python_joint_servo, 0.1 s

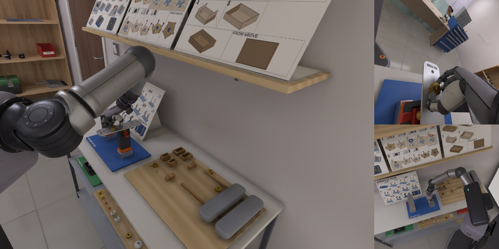R joints 119 28 30 87 -6 -47 -100, 495 -78 169, 1 -1 -100, -16 99 -1, 11, tips 14 22 90, 15 55 91, 6 36 59, -8 34 53. Torso joints 821. Base. Camera -292 -486 655, 88 9 -47, 13 -99 5
arm.servo_j([2.074, 0.487, 0.526, 1.511, -0.097, -0.823, -1.748])
arm.gripper.move(0.011)
arm.move_thumb(0.014, 0.022, 0.090)
arm.move_index(0.015, 0.055, 0.091)
arm.move_middle(0.006, 0.036, 0.059)
arm.move_ring(-0.008, 0.034, 0.053)
torso.move(0.821)
base.move(0.000, 0.000, 0.000)

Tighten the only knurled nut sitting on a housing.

arm.servo_j([2.256, 0.499, 0.368, 1.835, 0.071, -0.251, -1.345])
arm.gripper.move(0.000)
arm.move_thumb(0.015, 0.030, 0.087)
arm.move_index(0.016, 0.047, 0.088)
arm.move_middle(0.005, 0.036, 0.057)
arm.move_ring(-0.008, 0.034, 0.052)
